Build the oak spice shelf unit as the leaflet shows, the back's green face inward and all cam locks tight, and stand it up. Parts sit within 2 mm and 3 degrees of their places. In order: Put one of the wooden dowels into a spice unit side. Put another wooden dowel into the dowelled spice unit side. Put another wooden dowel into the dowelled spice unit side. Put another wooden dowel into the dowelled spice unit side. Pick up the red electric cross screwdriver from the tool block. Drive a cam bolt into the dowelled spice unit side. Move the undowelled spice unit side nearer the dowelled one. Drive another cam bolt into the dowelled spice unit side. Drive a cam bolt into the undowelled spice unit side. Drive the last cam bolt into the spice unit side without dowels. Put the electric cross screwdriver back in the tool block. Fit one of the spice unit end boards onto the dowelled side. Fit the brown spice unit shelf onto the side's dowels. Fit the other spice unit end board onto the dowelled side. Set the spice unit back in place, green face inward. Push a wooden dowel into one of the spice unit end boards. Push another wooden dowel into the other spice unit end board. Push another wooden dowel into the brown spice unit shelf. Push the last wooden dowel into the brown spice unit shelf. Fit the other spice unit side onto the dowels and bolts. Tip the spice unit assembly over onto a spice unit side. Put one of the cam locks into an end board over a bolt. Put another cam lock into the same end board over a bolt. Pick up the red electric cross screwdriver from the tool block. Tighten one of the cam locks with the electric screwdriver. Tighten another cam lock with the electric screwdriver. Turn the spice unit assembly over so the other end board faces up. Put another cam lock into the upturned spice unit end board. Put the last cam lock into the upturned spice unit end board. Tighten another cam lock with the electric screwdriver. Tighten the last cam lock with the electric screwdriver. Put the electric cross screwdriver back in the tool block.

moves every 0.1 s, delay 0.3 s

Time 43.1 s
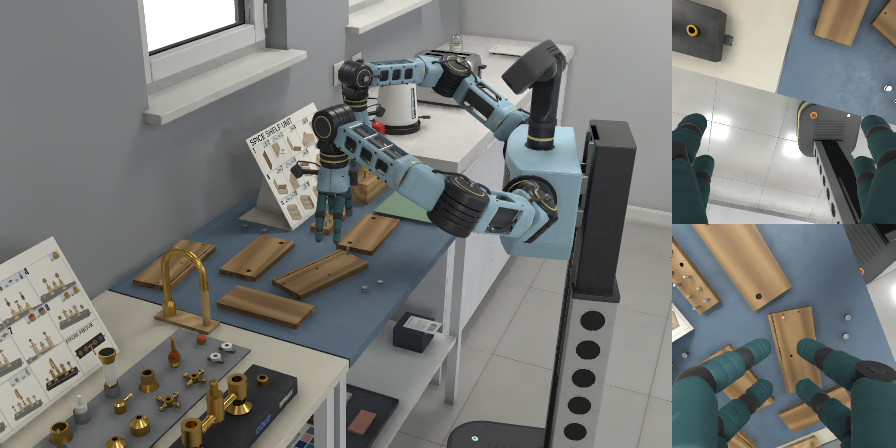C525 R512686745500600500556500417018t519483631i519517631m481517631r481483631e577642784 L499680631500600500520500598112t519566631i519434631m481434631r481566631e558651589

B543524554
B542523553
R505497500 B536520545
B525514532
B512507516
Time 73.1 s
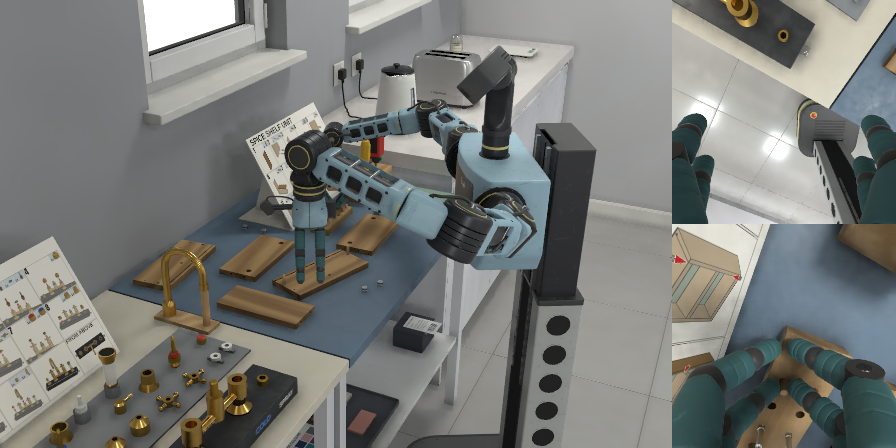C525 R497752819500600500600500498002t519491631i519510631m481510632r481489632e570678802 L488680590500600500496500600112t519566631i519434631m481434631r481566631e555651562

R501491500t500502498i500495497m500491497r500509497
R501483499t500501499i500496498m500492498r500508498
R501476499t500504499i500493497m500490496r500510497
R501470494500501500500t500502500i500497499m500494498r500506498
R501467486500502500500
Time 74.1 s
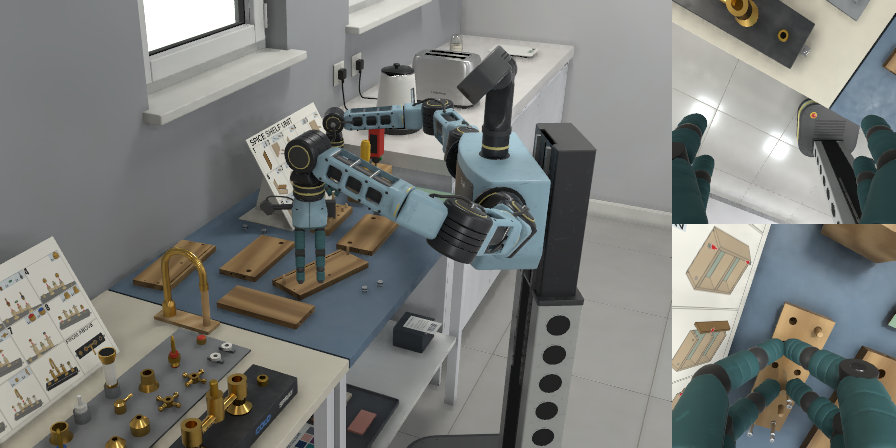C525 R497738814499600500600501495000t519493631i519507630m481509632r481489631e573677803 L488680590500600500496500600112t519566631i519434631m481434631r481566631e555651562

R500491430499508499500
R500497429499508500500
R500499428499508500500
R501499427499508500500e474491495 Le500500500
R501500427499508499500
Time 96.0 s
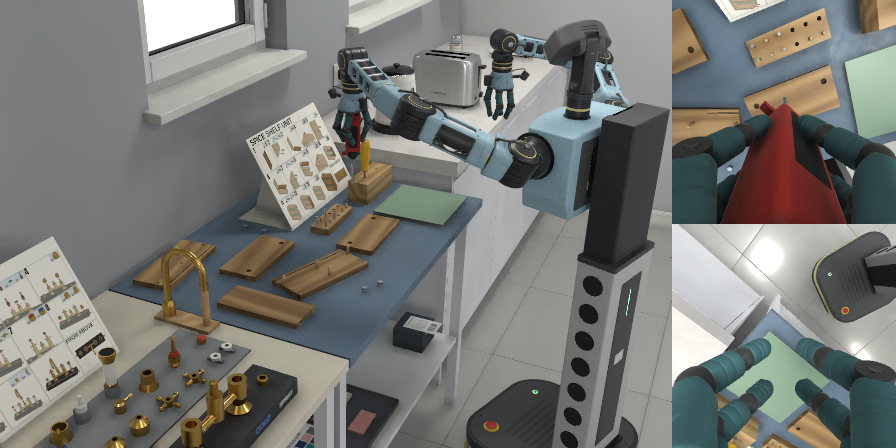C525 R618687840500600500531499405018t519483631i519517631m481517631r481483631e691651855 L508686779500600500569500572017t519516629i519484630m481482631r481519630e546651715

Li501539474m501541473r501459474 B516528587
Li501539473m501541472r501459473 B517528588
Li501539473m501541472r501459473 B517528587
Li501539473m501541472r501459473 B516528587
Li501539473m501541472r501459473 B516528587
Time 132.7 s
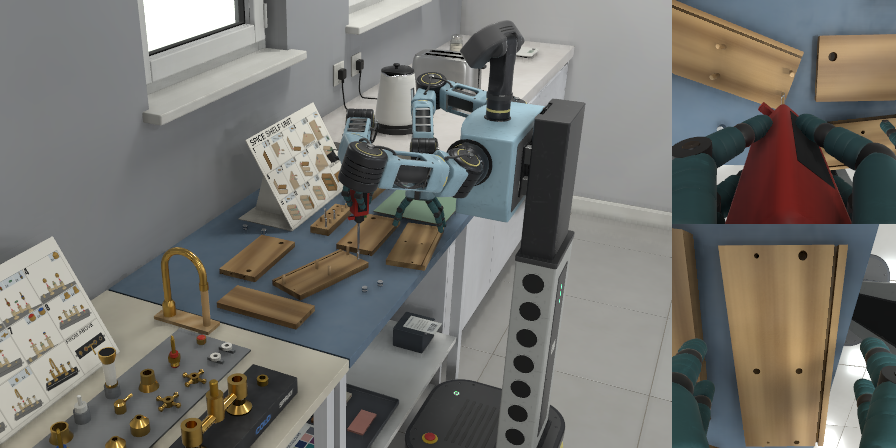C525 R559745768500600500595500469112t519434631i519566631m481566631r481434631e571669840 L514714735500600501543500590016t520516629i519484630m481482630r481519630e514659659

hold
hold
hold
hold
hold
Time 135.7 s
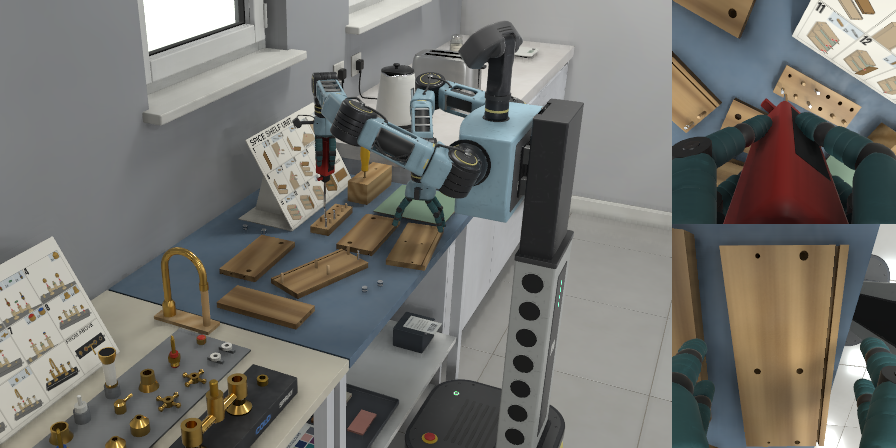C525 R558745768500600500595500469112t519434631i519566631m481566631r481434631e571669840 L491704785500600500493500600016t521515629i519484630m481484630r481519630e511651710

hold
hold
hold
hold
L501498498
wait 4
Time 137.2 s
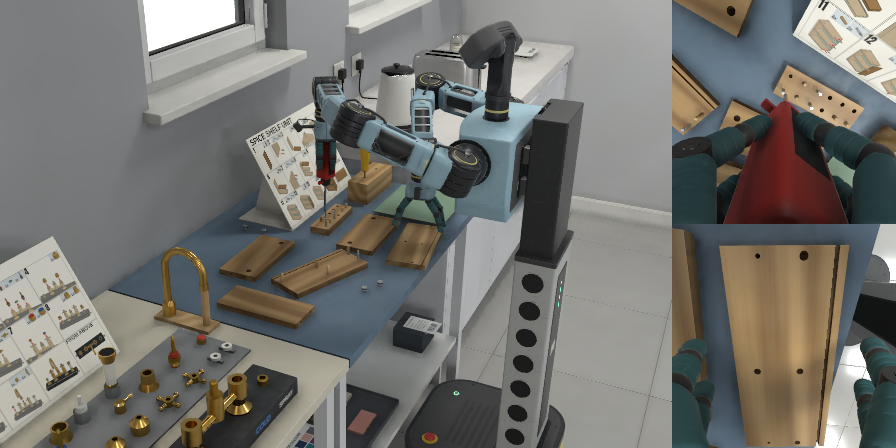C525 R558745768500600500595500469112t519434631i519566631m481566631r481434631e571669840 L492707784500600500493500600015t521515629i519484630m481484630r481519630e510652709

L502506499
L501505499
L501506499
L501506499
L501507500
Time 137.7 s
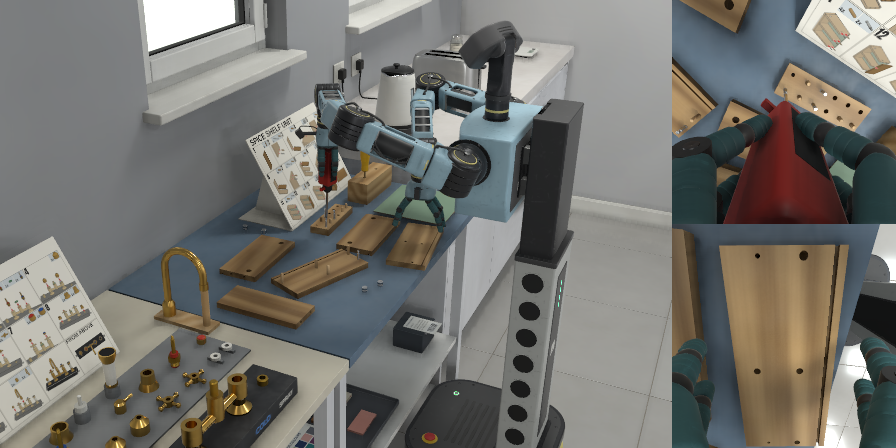C525 R559745768500600500595500469112t519434631i519566631m481566631r481434631e571669840 L493711783500600500493500600015t521515628i519484630m481484630r481519630e509653708

L500507500t497477488i501538474m501538474r501460474
hold
hold
hold
hold
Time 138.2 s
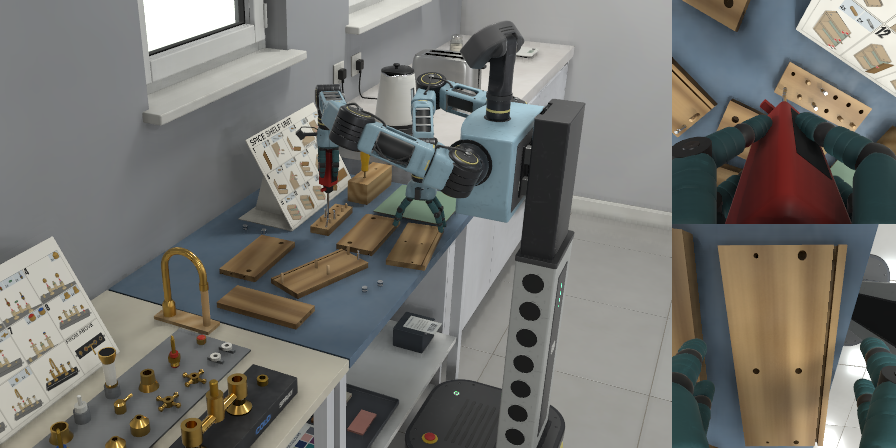C525 R559744768500600500595500469112t519434631i519566631m481566631r481434631e571669840 L493711783500600501493499600015t521515628i519484630m481484630r481519630e509654708

hold
hold
hold
hold
hold
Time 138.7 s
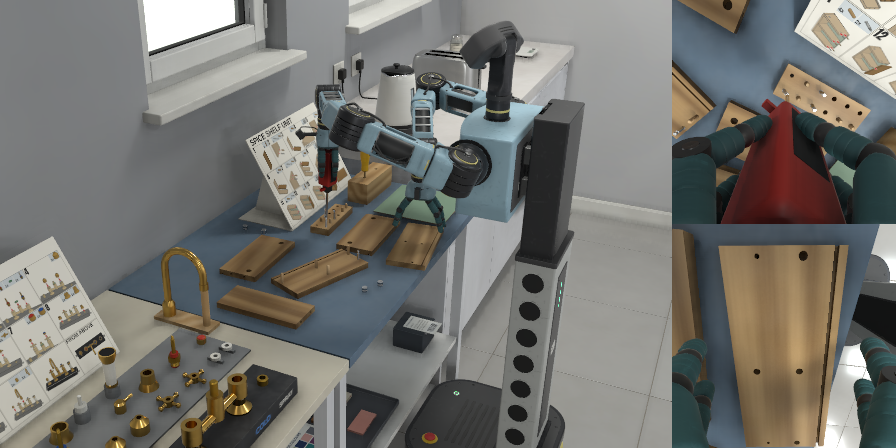C525 R559745768500600500595500469112t519434631i519566631m481566631r481434631e571669840 L493711784499600501493499600015t521515628i519484629m481484630r481518630e509654708

hold
hold
hold
hold
hold
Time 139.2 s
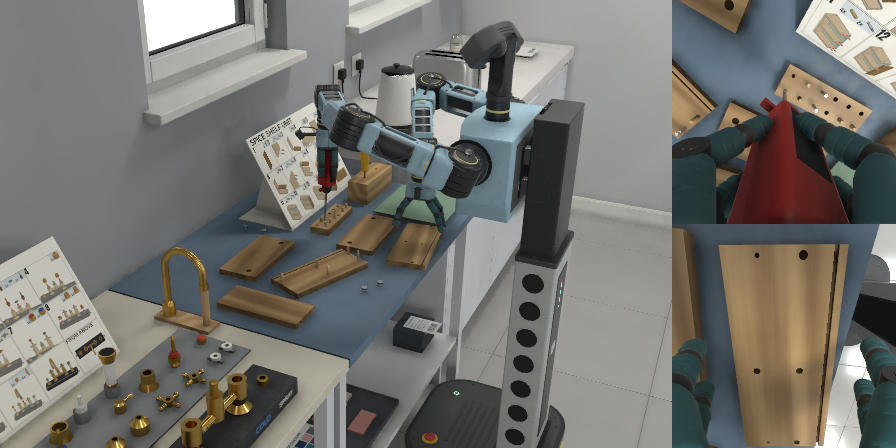C525 R558745768500600500595500469112t519434631i519566631m481566631r481434631e571669840 L493711783499600501493499600015t521515628i519484629m481484630r481519630e509654708

hold
hold
hold
L501500500
L500496500
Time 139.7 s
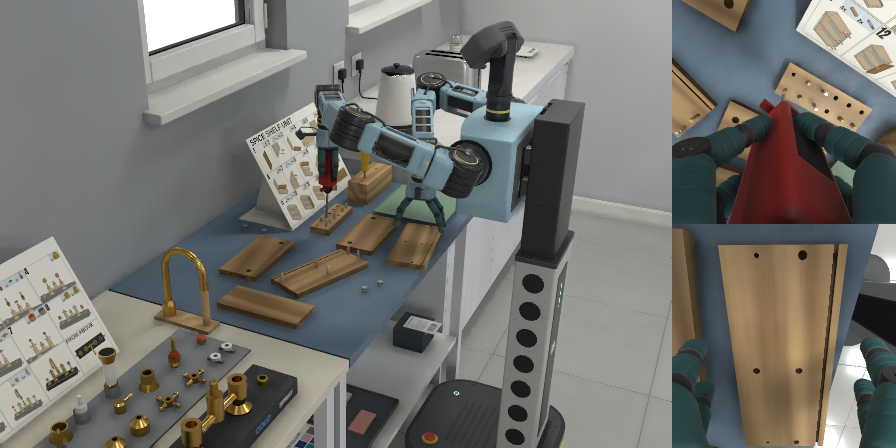C525 R559744768500600500595500469112t519434631i519566631m481566631r481434631e571669840 L493711783500600500493500600015t521516629i519484629m481484629r481519630e509654708

L500490500
L500485500
L500481501500500499500
L499482502499500498500
L498488502499500498500
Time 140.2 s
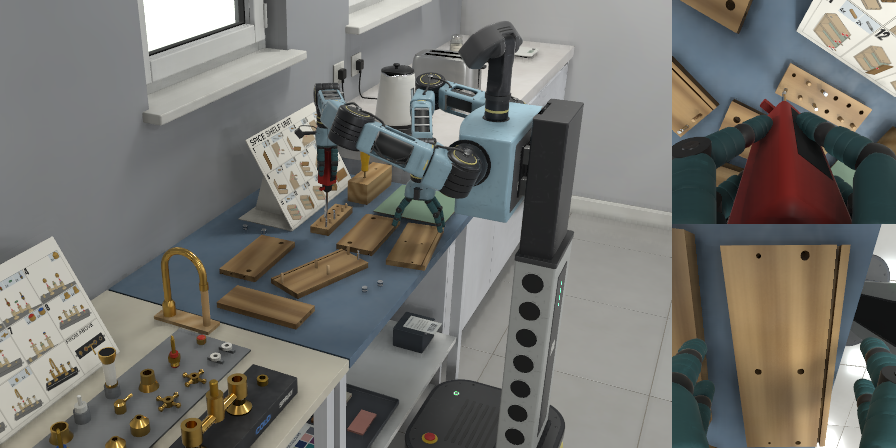C525 R558745768500600500595500469112t519434631i519566631m481566631r481434631e571669840 L493710783500600500493500600015t521516629i519484629m481484629r481519630e509654709

hold
hold
hold
L502498499
hold
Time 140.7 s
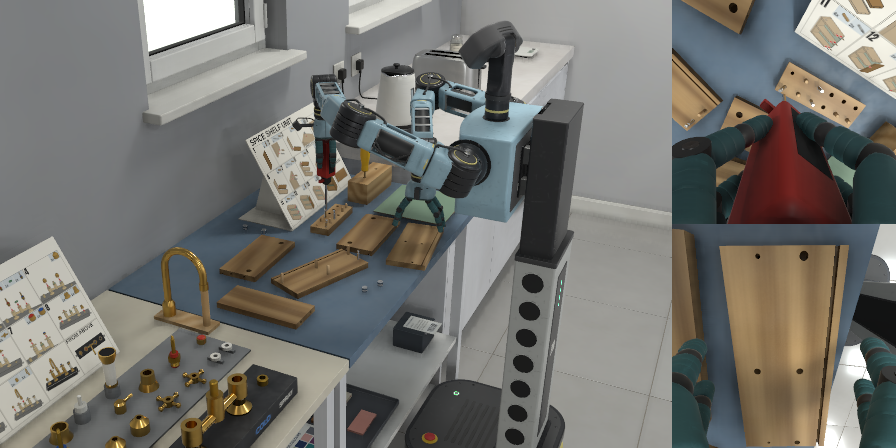C525 R558745768500600500595500469112t519434631i519566631m481566631r481434631e571669840 L492705784502600499493501600015t521516629i519484629m481484629r481519630e510652710

hold
L503499492505500501500
L505500483510500502500e493496464
L508502469516500504500
L511504461521500506500
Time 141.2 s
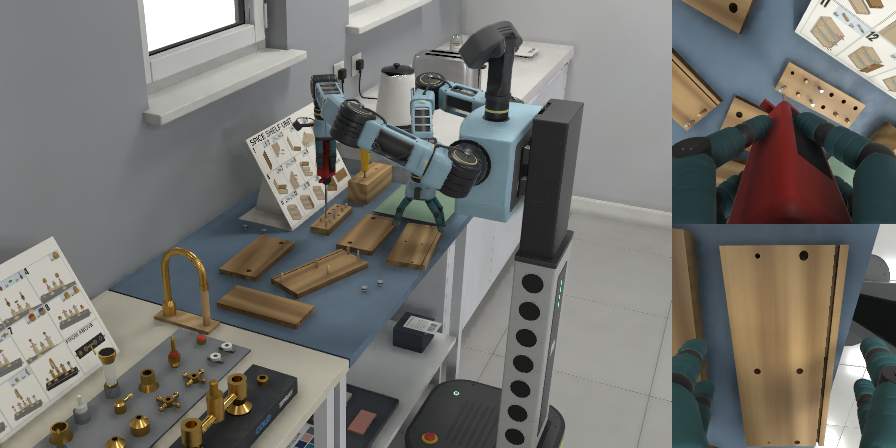C525 R558745768500600500595500469112t519434631i519566631m481566631r481434631e571669840 L492705784502600499493501600015t521516629i519484629m481484629r481519630e510652710

L512504463520501505500
L511504471516501504500
L507502484509501502500
L504501493
L502500499501500500500
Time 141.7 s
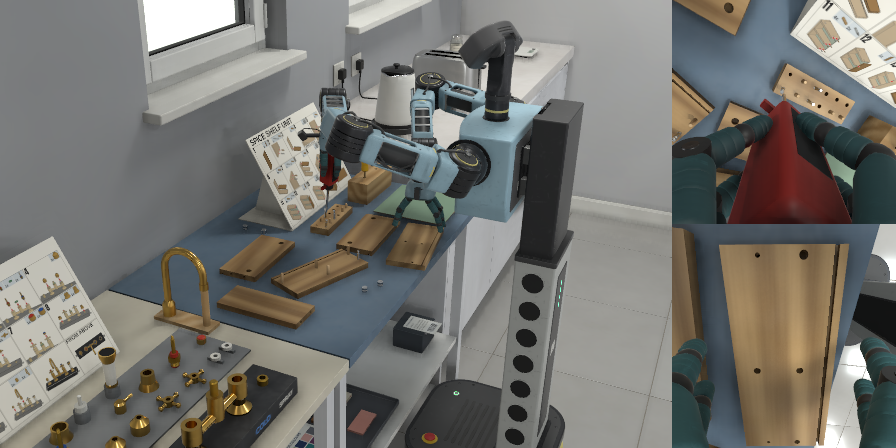C525 R558744767500600500595500469112t519434631i519566631m481566631r481434631e571669840 L495707772495597524495476597015t521516629i519484629m481484629r481519630e508652686

hold
hold
L502498499
L502501500
L501507501
L501512503
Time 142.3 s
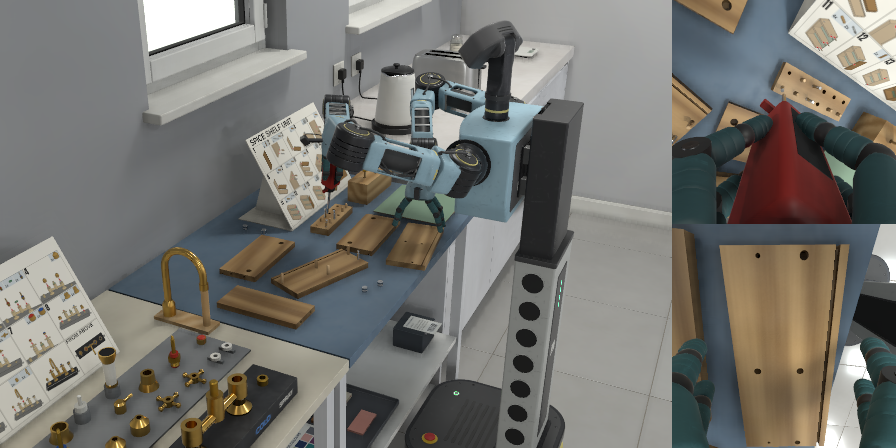C525 R558745768500600500595500469112t519434631i519566631m481566631r481434631e571669840 L496707770494595529495470595015t521516629i519484629m481484629r481519630e509654677

L501514503
L501512502
L501509502
L501507502
L501507502
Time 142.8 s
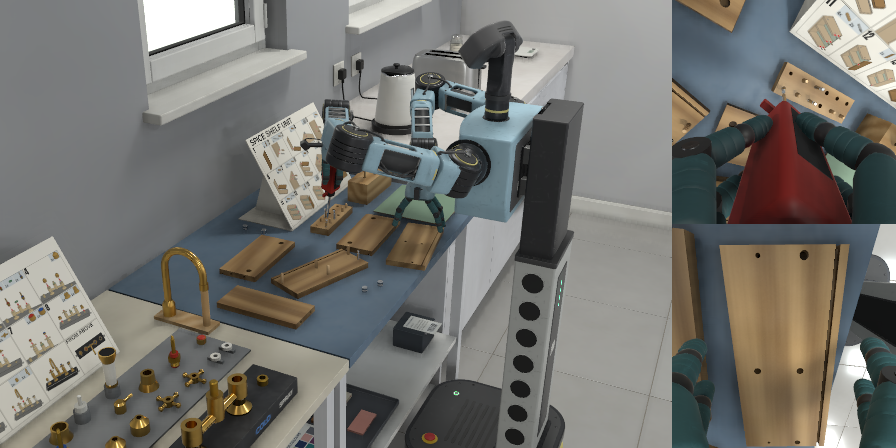C525 R558745768500600500595500469112t519434631i519566631m481566631r481434631e571669840 L496712770494595529495470595015t521516629i519484629m481484629r481519630e508656678

L500507502
L500506502
hold
hold
hold
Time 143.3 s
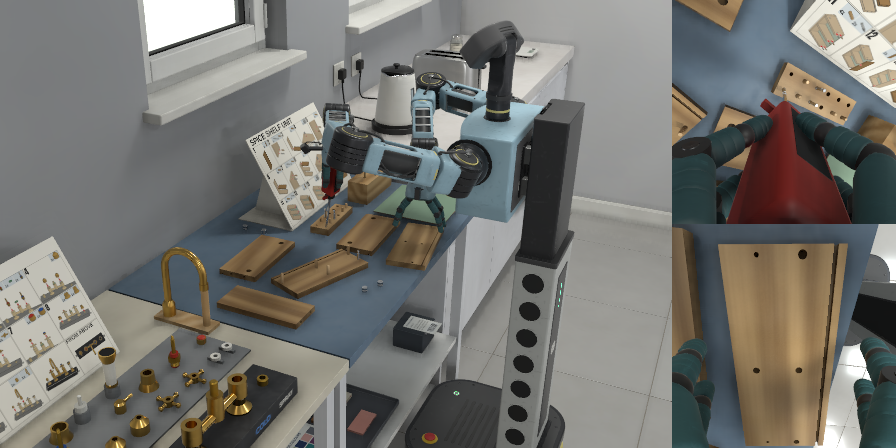C525 R559744767500600500595500469112t519434631i519566631m481566631r481434631e571669840 L496714771493595530495470595015t521516629i519484629m481484629r481519630e508657679

hold
hold
hold
hold
hold
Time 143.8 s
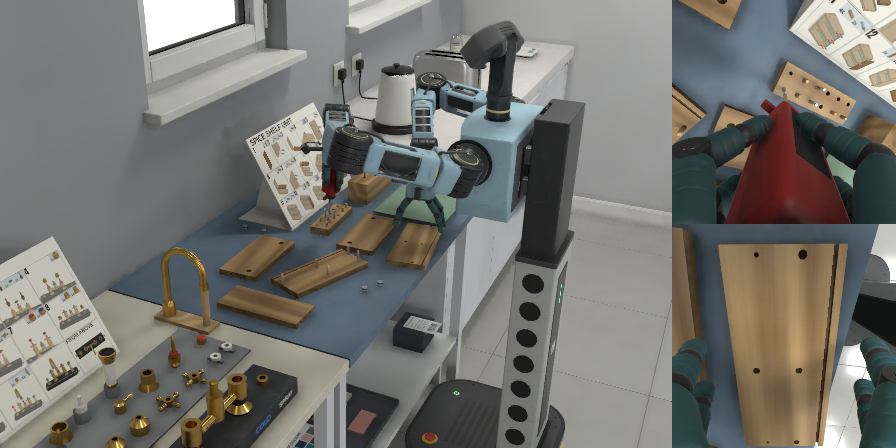C525 R559745767500600500595500469112t519434631i519566631m481566631r481434631e571669840 L496714771494595530495469595015t521516629i519484629m481484629r481519630e508657679

hold
hold
hold
hold
hold
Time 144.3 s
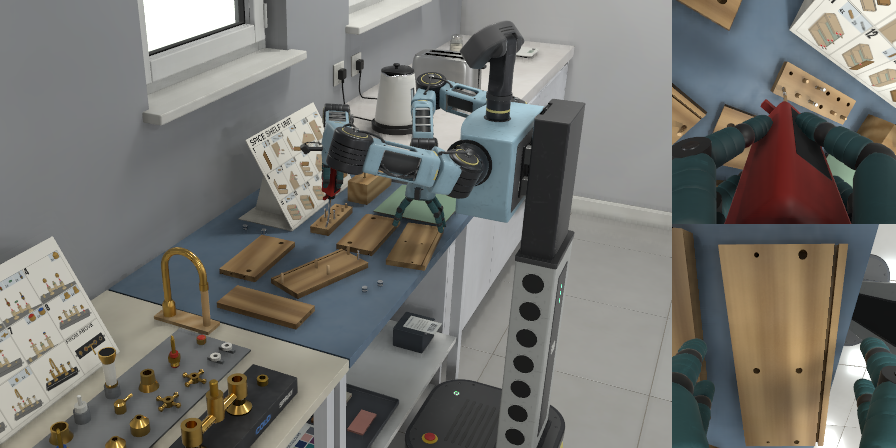C525 R559745767500600500595500469112t519434631i519566631m481566631r481434631e571669840 L496714771494595530495469595015t521516629i519484629m481484629r481519630e507657679

L500499500
L501494499
L501489497
L503484496
L504481494500500500500
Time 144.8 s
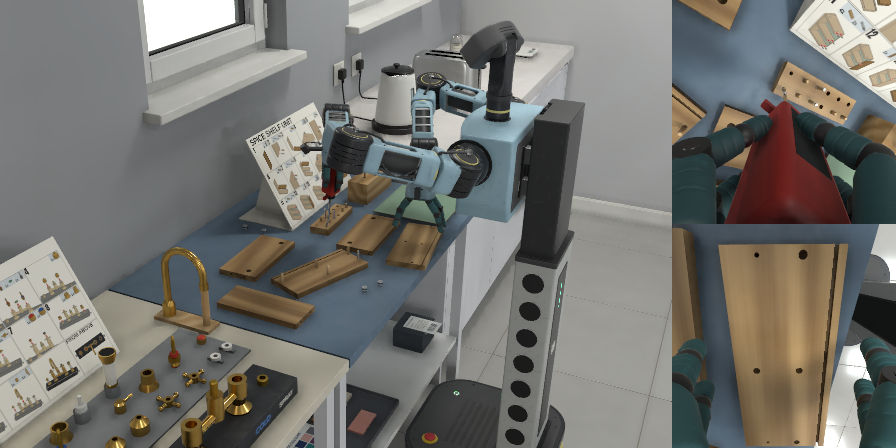C525 R558745768500600500595500469112t519434631i519566631m481566631r481434631e571669840 L496713771494595530495470595015t521516629i519484629m481484629r481519630e508657679

L504483495
L502488497
hold
hold
hold
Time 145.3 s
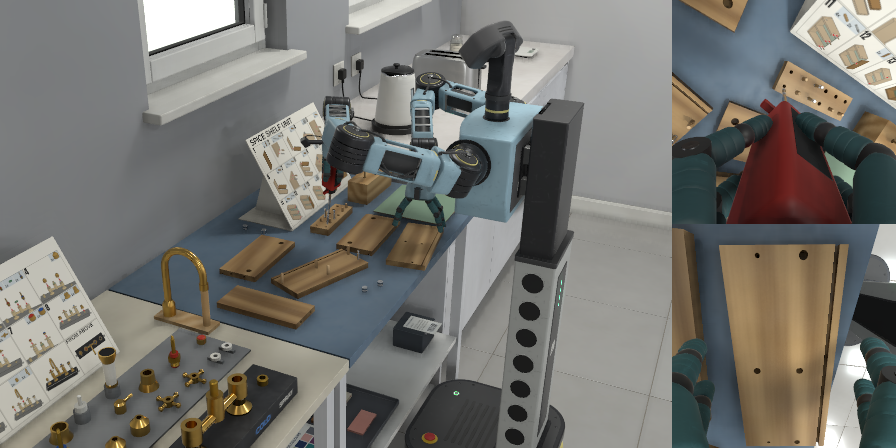C525 R559744768500600500595500469112t519434631i519566631m481566631r481434631e571669840 L496708769494595530495470595015t521516629i519484629m481484630r481519630e508655677

hold
hold
hold
L501490500
L501482498
L500479493499497500500e504491497
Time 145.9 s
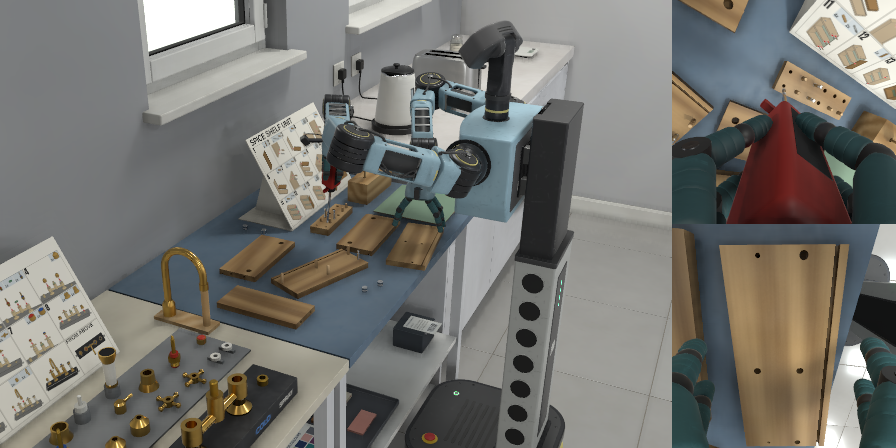C525 R558745768500600500595500469112t519434631i519566631m481566631r481434631e571669840 L496707769494595530495470595015t521516629i519484629m481484630r481519630e509655677

L498482485498494499500e505492492
L495488472497488498500e507495483
L491492460496483497500e509498474
L488494449494478497500
L486494444493476496500
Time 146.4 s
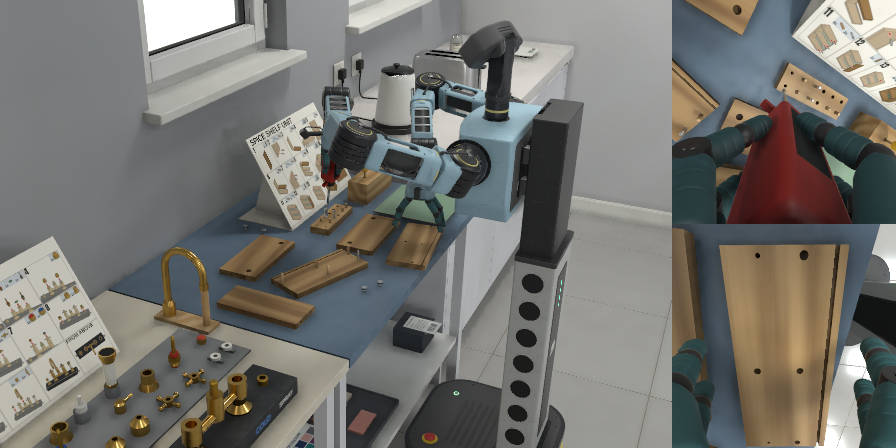C525 R558745768500600500595500469112t519434631i519566631m481566631r481434631e571669840 L495701766494596528491471595015t521516629i519484629m481484630r481519630e510653675

L485495441493474496500
L483495440493474496500
L481495439493474495500
L480496438493474495500
L478496437494473494500
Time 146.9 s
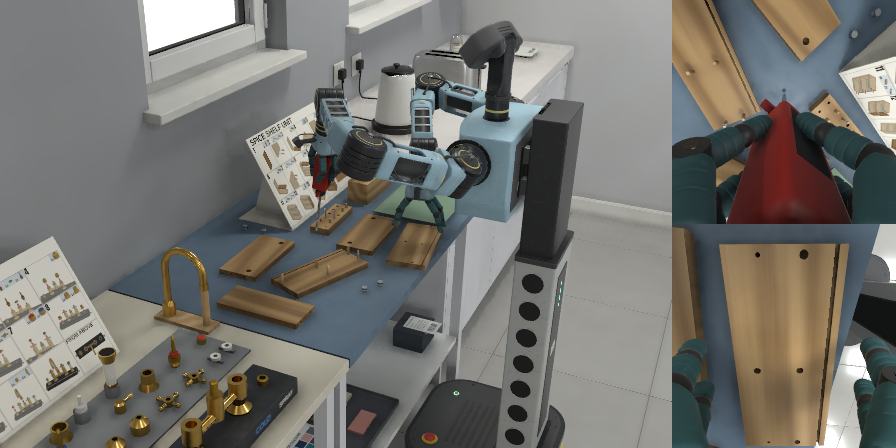C525 R558745768500600500595500469112t519434631i519566631m481566631r481434631e571669840 L490699744491598518459480589015t521516629i519484629m481484630r481519630e515653662

L477496436495473494500
L476496436495474493500e513511480
L476496438495475494500e512507484
L479497445496478494500
L483499455496482496500
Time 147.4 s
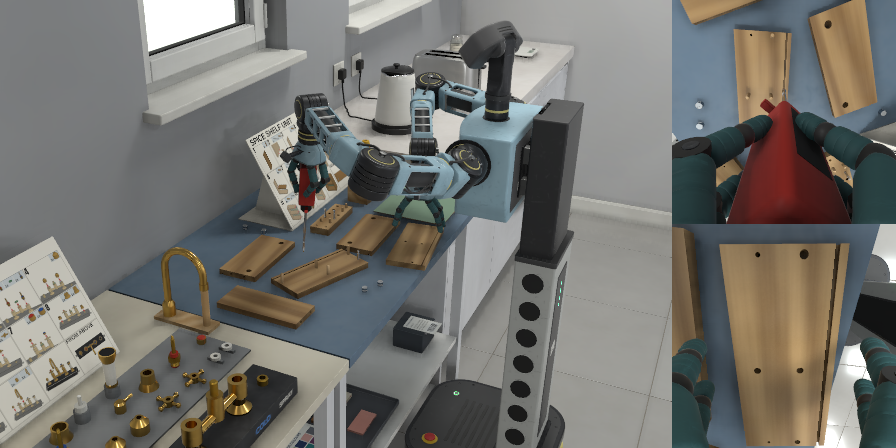C525 R558745767500600500595500469112t519434631i519566631m481566631r481434631e571669840 L480698717495600508427490568015t521516629i519484629m481484630r481519630e521659649

L489505470497488497500
L494510483498493499500
L498515493
L501515497
L502510499
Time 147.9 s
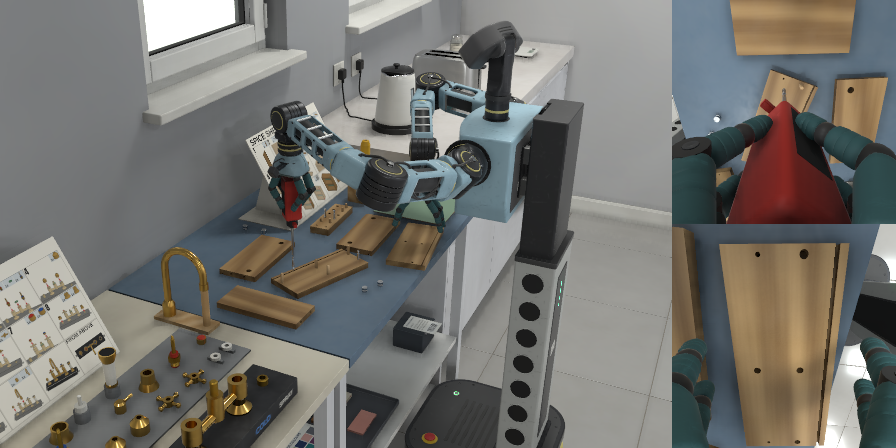C525 R558745767500600500595500469112t519434631i519566631m481566631r481434631e571669840 L472698697501600503411499546015t521516629i519484629m481484630r481519630e525663644

hold
hold
L502499501
hold
hold
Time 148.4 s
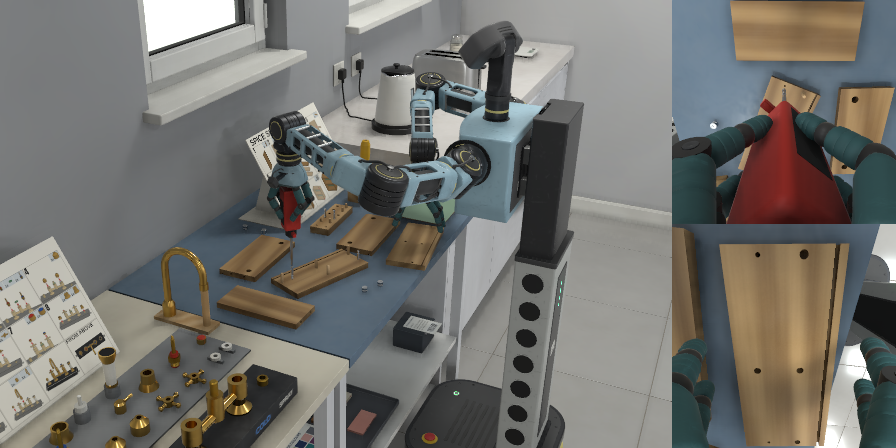C525 R558745767500600500595500469112t519434631i519566631m481566631r481434631e571669840 L472704695500600503411499545015t521516629i519484629m481484630r481519630e526665642

hold
hold
L502497501
hold
hold
L502498501
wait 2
L502503501
L501508501
L501512501499500500500
L501513502
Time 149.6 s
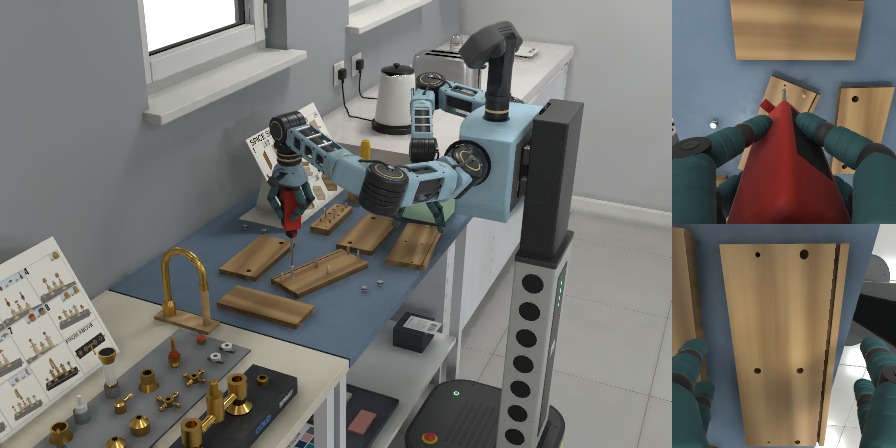C525 R558745767500600500595500469112t519434631i519566631m481566631r481434631e571669840 L472704696500600503411499545015t521516629i519484629m481484630r481519630e526665643

L502512502
L502510502
L501507501
L501505500
L501506500
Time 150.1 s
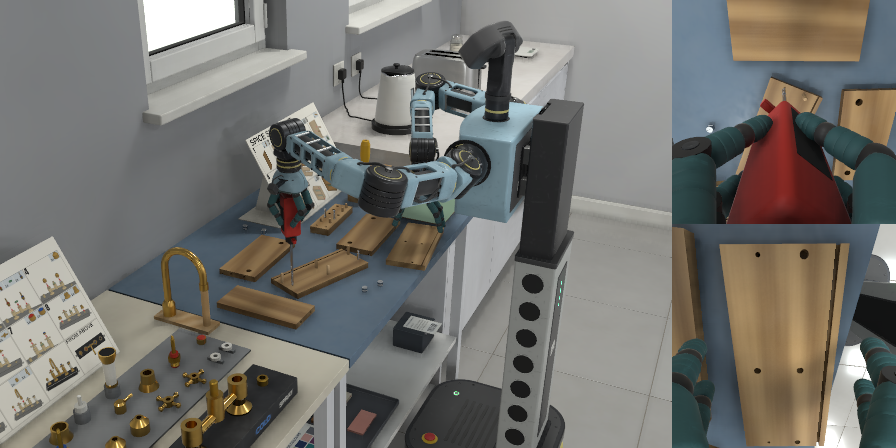C525 R558745767500600500595500469112t519434631i519566631m481566631r481434631e571669840 L472709696501600502411500545015t521516629i519484629m481484630r481519630e526666642

L501508500
hold
hold
L501505499
hold
